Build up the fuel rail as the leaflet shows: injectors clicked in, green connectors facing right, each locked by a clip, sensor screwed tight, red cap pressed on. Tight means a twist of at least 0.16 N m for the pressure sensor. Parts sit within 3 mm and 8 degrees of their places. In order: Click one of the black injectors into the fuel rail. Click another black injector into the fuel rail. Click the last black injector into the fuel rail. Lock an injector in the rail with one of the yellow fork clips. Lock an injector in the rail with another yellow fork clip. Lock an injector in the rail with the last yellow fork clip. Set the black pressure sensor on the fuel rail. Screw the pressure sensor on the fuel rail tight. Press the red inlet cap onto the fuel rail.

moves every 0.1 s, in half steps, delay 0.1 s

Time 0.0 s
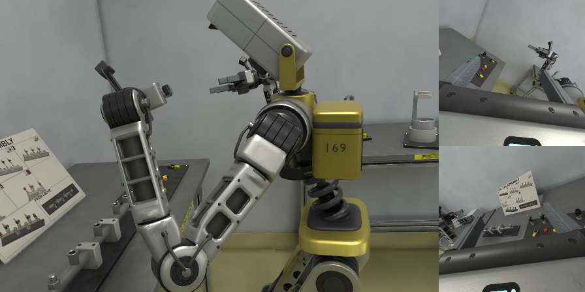C515 R493531567406507467471534589110e563597577 L454525453497507600594467505110e473590383

hold
B499500497
B497500489
B494500479
B490500468
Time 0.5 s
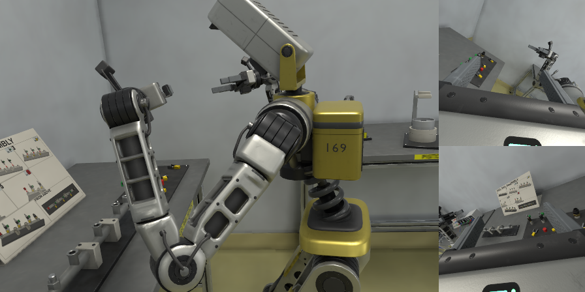C515 R495531567406507468472534590110e565597576 L454525454499507600594467503110e473590384

R503500500 L501500501 B487501458
B485501450
B483501442
R501500501 B481501435
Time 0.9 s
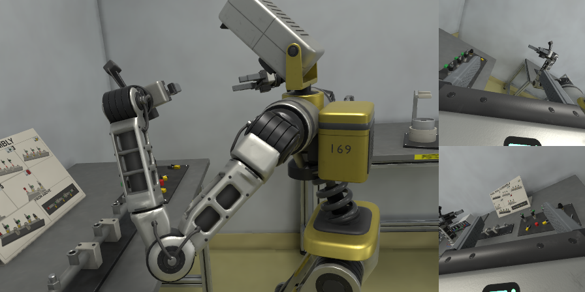C515 R516531572402507482485534593110e584597572 L459525466513507599594467490110e468590392

B480501430
L500500500 B479501426
B478502424
B477502423
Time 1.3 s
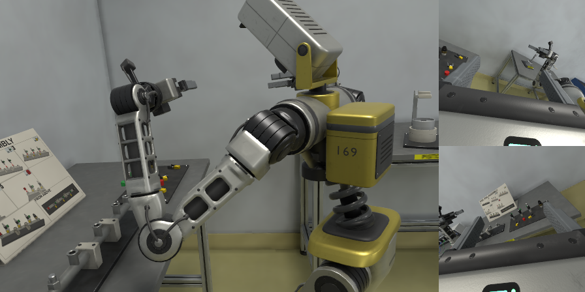C515 R549532574400507504506534594110e614597559 L469525483535507594589467469110e462590408

B477502423
B478501425
B479501428
B480501433
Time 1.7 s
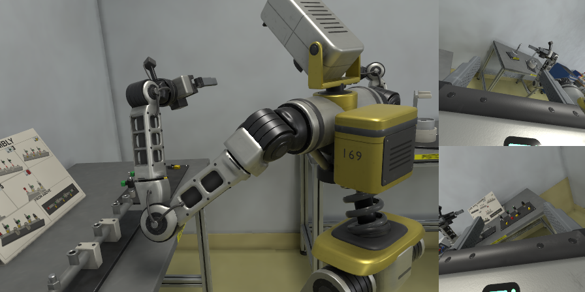C515 R583531567404507527528534590110e643597538 L485525497556507583580467449110e460590427

B482501440
B485501447
B487501455
B490500465
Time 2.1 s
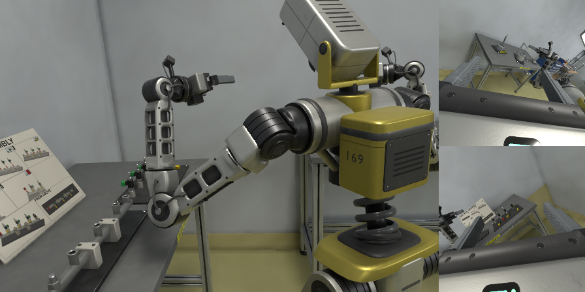C515 R608531557410507544543534583110e662597516 L498525506570507571569467436110e462590442

R497500500 B493500475
B496500485
L497500500 B499500493
R499500501 B506500492
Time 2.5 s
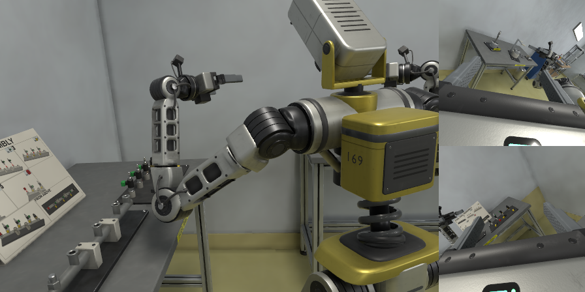C515 R616531552414507550549534580110e669597505 L504525508574507567565467431110e463590448

B516500481
B526499467
B535498454
R503500500 B543498444
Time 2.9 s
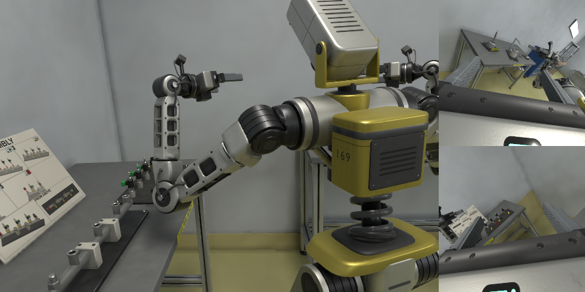C515 R621531557418507556555534576110e670597506 L506525521579507561560467427110e462590461

B549498437
B553497431
L501500501 B556496427
B557496426
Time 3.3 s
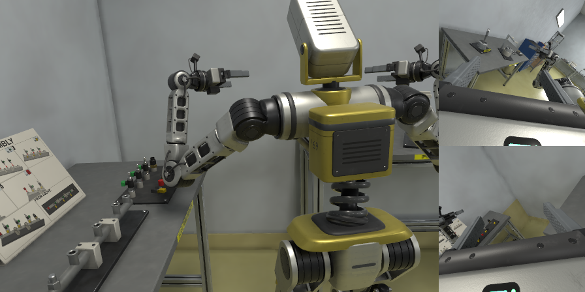C515 R638531567430507572569534564110e675597508 L517525556590507544544467416110e462590503

L503500500 B557496427
B554496430
B550497435
B544497442
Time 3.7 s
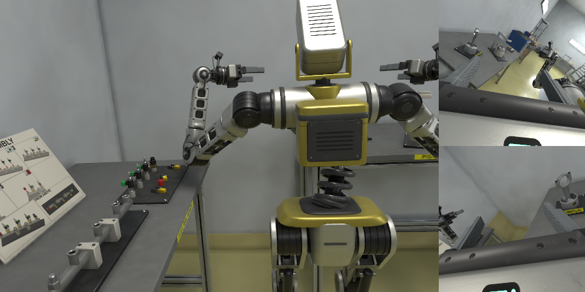C515 R658531575448507585581534547110e682597508 L539525591597507523524467409110e472590552

B537498451
L499498499 B528499463
R499500499 B519500475
B510500487
